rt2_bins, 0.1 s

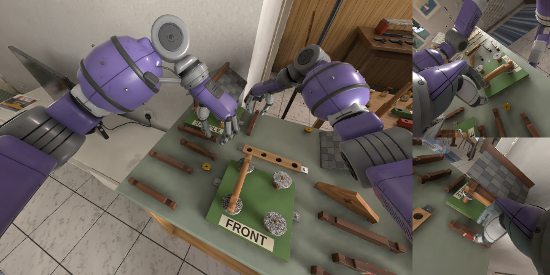R 657 -193 71, 0 0 -100, 43 90 0, 28, tips 15 25 125, 24 68 125, 6 68 125, -10 40 66. L 449 -25 155, -1 -1 -100, 43 90 -2, 25, tips 15 -27 125, 24 -67 126, 6 -66 125, -10 -40 66. Base. Head 0 48. Camera 184 0 442, 67 0 -74, 0 -100 0

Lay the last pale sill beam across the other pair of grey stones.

0 127 128 121 128 128 128 180 128 128 128 128 128 128 128 128 128 128 128 128 128 128 128 128 128 128 189 128 128 128 128 128 128 128 128 128 128 128 128 128 128 128 128 128
